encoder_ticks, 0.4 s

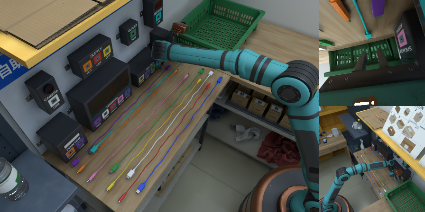R joints 13 30 79 -56 77 104, 879 -372 67, -14 -80 -59, 99 -17 0, 29. Camera 551 615 906, 26 -57 -78, -91 -42 0
2195,2385,2944,1411,2921,3226,29

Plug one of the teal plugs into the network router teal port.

2195,2394,2963,1406,2906,3250,29
